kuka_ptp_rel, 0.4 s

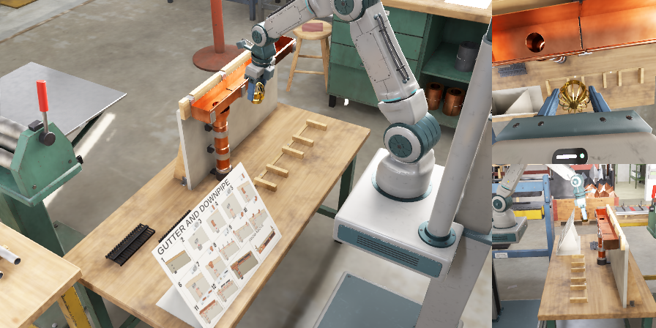R joints 13 29 0 98 3 42 -12, 605 -118 370, 19 -1 -98, -5 -100 0, 56. Torso joints 605. Base. Camera -125 1073 1211, 42 -64 -64, -85 -52 -4

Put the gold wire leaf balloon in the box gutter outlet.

PTP_REL {A1 -5.47, A2 6.29, A3 0.31, A4 -17.73, A5 -1.45, A6 10.94, A7 5.12}
GRIP(43.6)
